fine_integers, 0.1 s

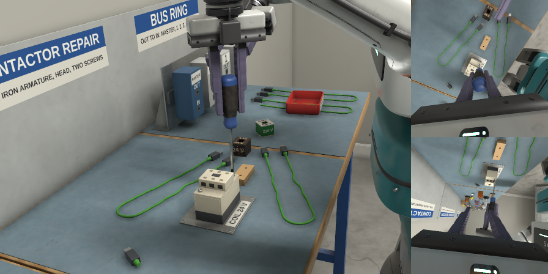R 431 -145 260, 17 89 -43, -98 19 0, 55. L 392 -1 209, 0 0 -100, -90 -43 0, 29. Base. Camera 218 734 478, 27 -88 -40, -96 -26 -7
43134,-14532,25993,-13499,16382,8572,5480,39196,-68,20922,-26527,16751,10,2887,0,0,0

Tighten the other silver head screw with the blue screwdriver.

43129,-14528,25961,-13499,16384,8578,5480,39299,28,20822,-21588,22765,-7,0,2,-1,0
